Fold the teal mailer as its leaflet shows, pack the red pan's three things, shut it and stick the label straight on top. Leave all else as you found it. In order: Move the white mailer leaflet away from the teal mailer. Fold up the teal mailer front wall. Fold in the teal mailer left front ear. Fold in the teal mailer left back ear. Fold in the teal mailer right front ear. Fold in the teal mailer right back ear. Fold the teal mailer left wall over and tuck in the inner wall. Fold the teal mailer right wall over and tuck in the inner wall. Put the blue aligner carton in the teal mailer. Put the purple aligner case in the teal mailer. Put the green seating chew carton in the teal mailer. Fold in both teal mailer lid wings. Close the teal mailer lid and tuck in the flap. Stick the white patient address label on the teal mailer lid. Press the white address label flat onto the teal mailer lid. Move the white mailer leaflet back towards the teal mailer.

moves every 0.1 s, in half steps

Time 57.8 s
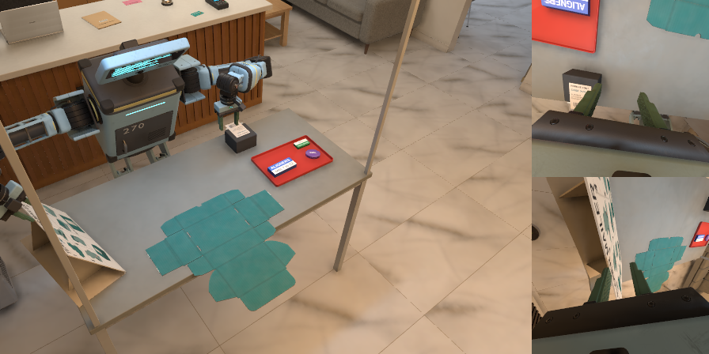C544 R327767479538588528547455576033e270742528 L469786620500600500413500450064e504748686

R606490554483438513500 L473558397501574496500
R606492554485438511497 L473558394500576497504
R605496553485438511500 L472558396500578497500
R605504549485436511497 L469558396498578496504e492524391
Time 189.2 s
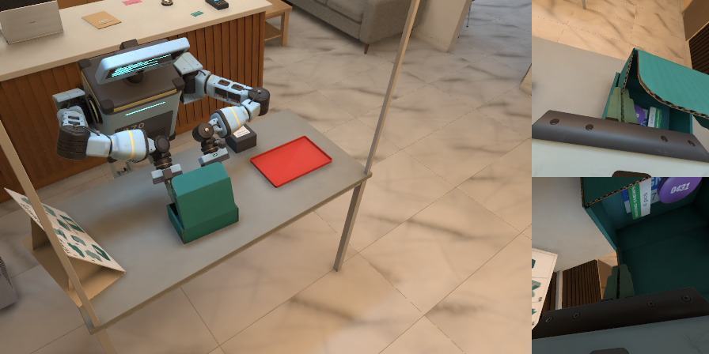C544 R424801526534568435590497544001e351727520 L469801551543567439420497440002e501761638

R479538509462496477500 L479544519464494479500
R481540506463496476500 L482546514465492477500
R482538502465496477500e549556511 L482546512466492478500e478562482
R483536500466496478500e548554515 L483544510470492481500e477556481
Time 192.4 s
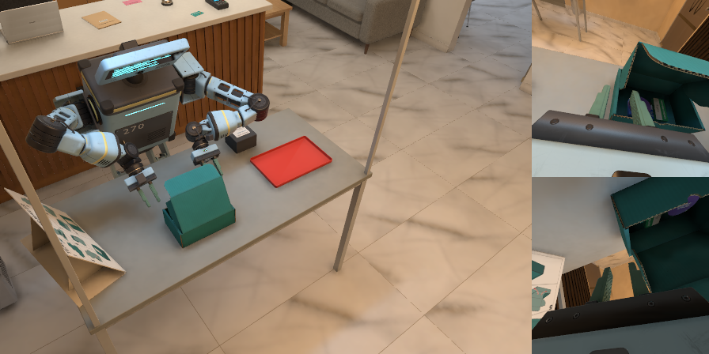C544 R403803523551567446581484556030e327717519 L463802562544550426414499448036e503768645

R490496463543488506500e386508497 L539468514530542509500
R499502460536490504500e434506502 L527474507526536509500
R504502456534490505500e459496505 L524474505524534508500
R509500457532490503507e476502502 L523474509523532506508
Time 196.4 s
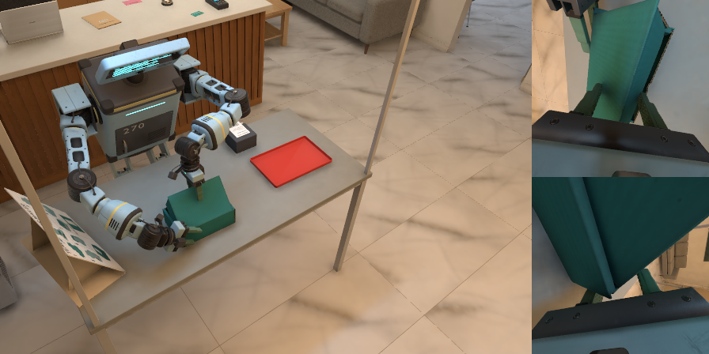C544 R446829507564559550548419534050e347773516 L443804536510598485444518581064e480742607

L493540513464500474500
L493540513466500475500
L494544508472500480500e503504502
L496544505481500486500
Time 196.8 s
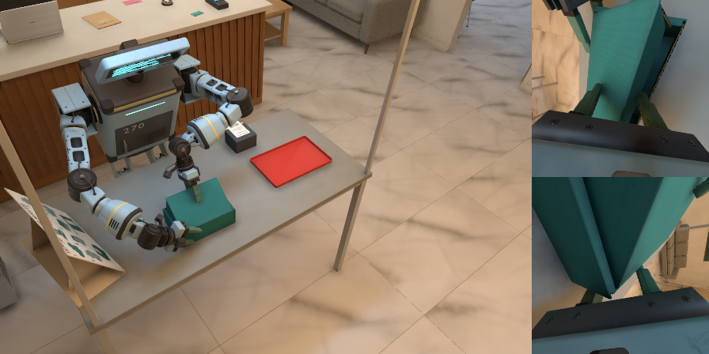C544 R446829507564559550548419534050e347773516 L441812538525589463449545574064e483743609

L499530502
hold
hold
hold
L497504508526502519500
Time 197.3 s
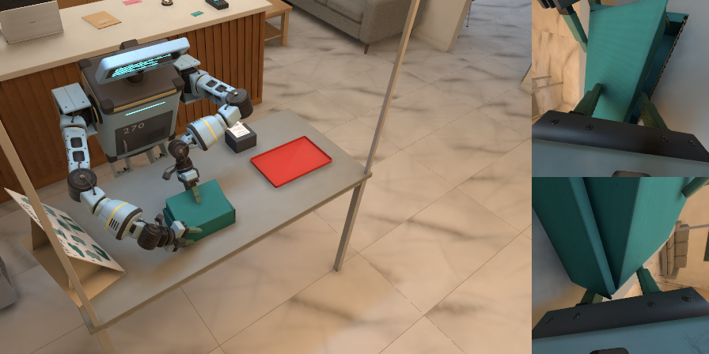C544 R446829507564559550548419534050e347773516 L441814538527588461450548573064e482744608

R498496499500500500497 L491504516551502535500
R492478484495504504500 L488512516560502541500
R482458467490508507492 L488526513555502540500
R466438458481510513500 L490532510537500527500
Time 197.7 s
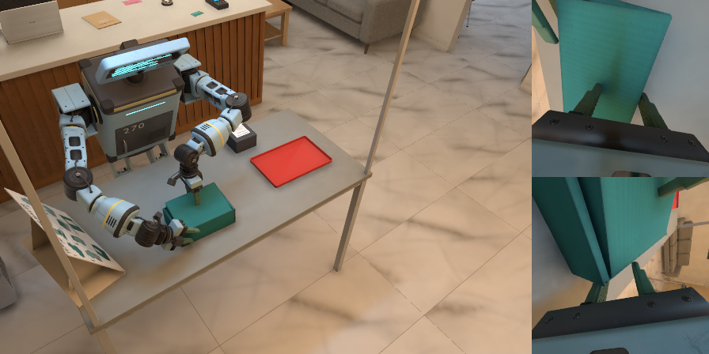C544 R444826505564561547550421535040e344768514 L439816541506599492445510583065e481749606

R450430459473512520491 L495530506518500513500
R445424460471512523500
R447430464471512523500e462398495 L499508502
R468456477482508514500e480434500
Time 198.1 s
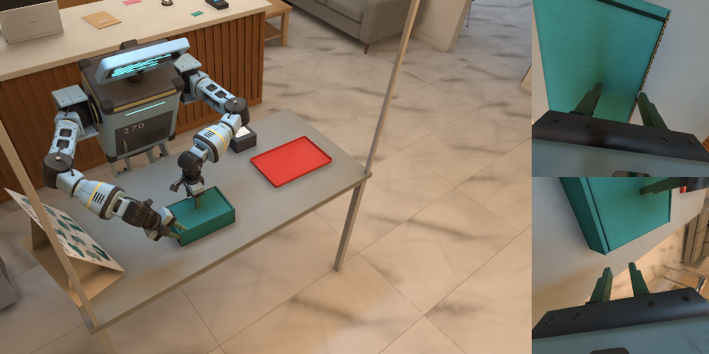C544 R433809496555579526566439545030e333747511 L439820542498600503444496583064e480752605

R487486491
hold
hold
hold
hold
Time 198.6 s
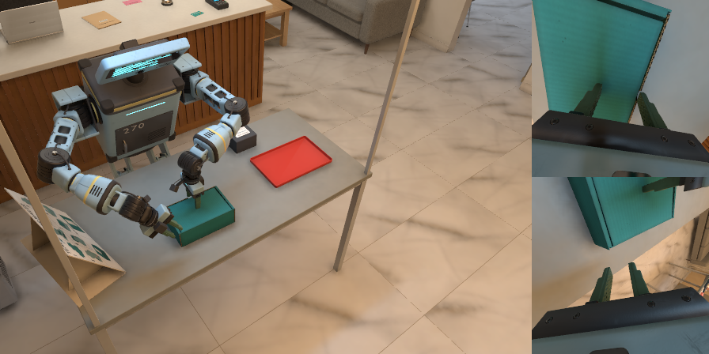C544 R431807495554581523568442545030e332745511 L439820542498600503444496583064e480752605

R503500500
R504500501
hold
R500500500499500502500
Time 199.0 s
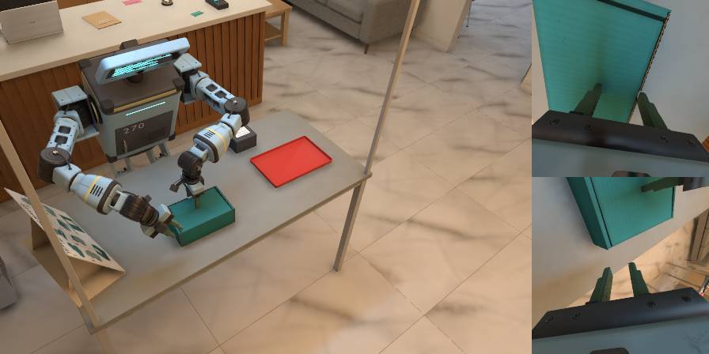C544 R431807495554581523568442545030e332745511 L439820542498600503444496583063e480752605

hold
hold
R473500486499508502493 L502458504e504474505
R445500470496516505485 L511420513502502501500e513452517
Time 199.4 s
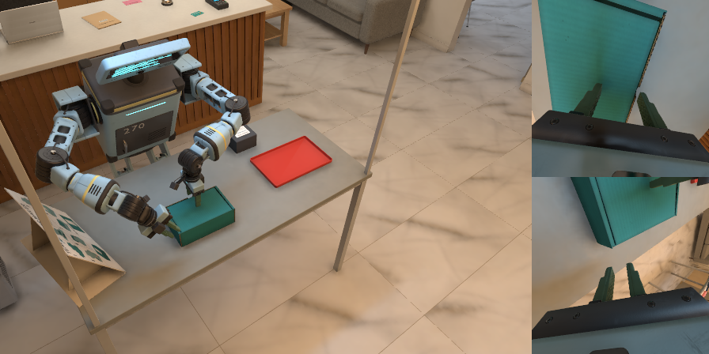C544 R428808493553582520571444543016e331744511 L440814543498600504444496583064e480750606

R431496465494520505500 L533424529488506499500e540452546
R432500468495520506494 L559460552480510498497
R436500469495520506500 L581482566474512496500
R437498467495518506492 L587490570471512496497
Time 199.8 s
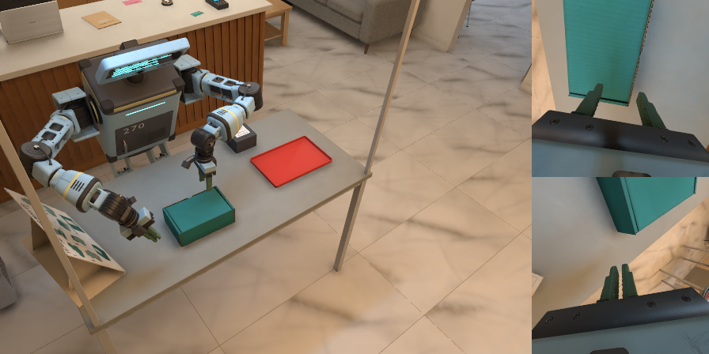C544 R413807486552585509579449534000e318739511 L453806554500599488451511586059e493744622

R434498465495518506500 L586496572471514496500
R437500467495518506500 L584496571472514495500e555512643
R462500480496512505500 L584494571472512495500e538510646
R487500493 L585494574471512496496e524516658
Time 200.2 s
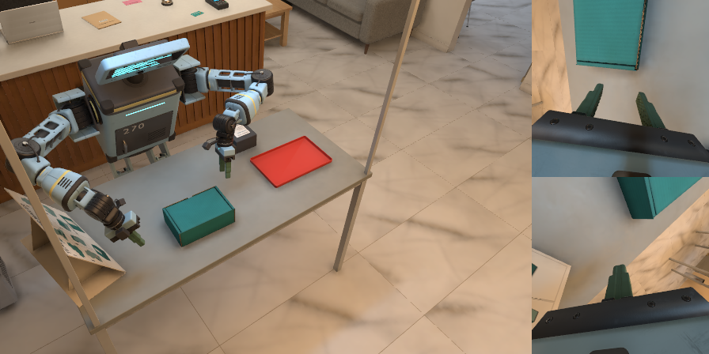C544 R403807480549587501584453527000e309736512 L471805570501594466460532586055e505746653

L584496575471514496500
L578498576471514496500
L565496577472512495500
L555498581472512495497
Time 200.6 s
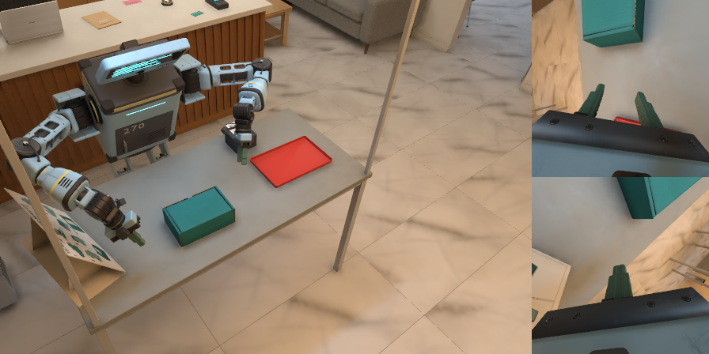C544 R403807480549587501584453527000e310736512 L487804586499584446471551581052e504752688

L538502587470514498500
L523504591470514501500
L508506592470514503500
L495508593472514505496e408510614
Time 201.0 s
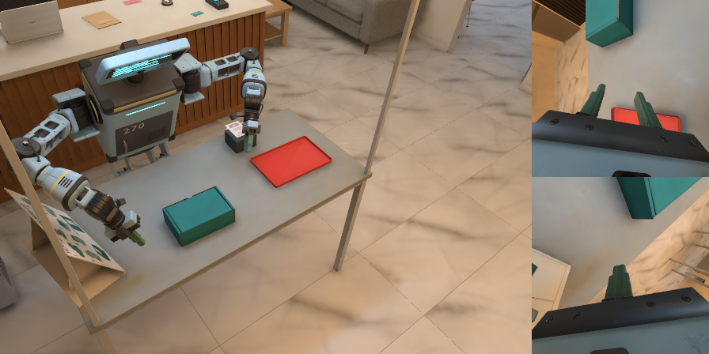C544 R403807480549587501584453527000e310736512 L491805606492570429478568570048e489755718

L488510592473512503500e399520602
L482510590474512501500e392534592
L478512595473514503500e381546579
R500500500 L475512600470514503500e366564566
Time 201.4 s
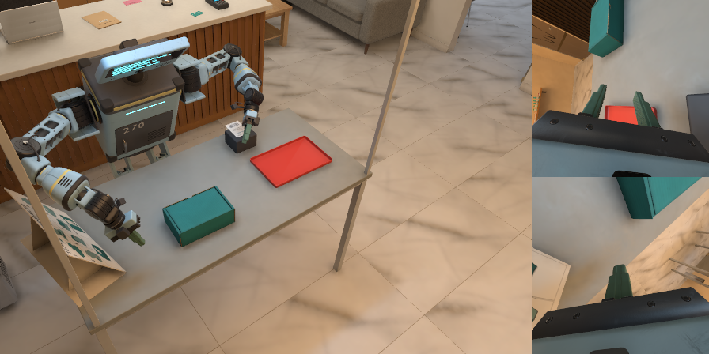C544 R403807480549587501584453527000e310736513 L487807627484555418481580557048e465762738

L478510585474512501500
L487502542486508499497
L496502509497504500497
L501502498502502501497
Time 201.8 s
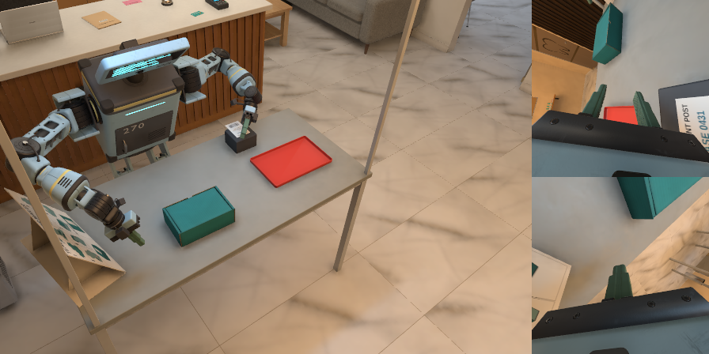C544 R403807480549587501584453527000e309736513 L485808636480547414483585550048e450770744

L501500498500502500497
L500500500500500500497
hold
L500500500
hold
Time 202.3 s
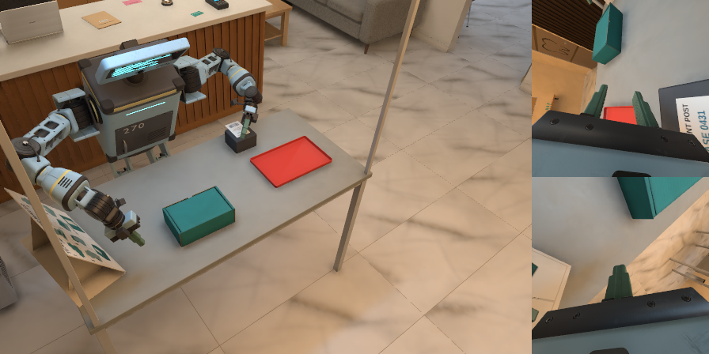C544 R403807480549587501584453527000e310736513 L485808636480547414483585550045e450770744

hold
hold
hold
L499500502
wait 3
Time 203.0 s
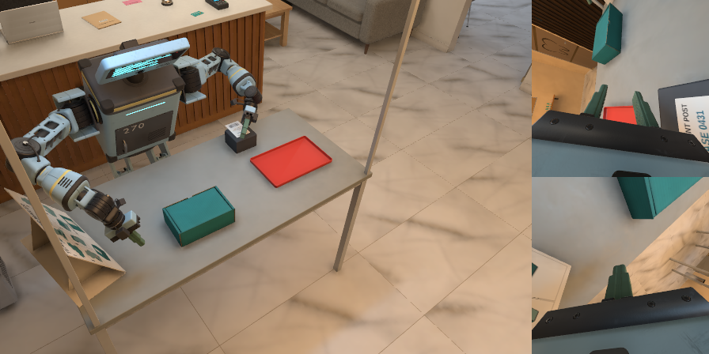C544 R403807480549587501584453527000e310736513 L484808636480547414483585550045e450770744

B498500504
B492499516
B482498534
B474497550
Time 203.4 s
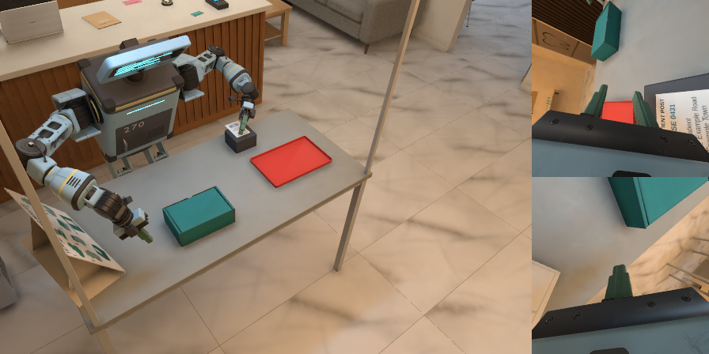C544 R411807486549587505582453533000e314736513 L482808647486547413479585549045e442770751

B469497560
B467496563
B469496559
B475497547
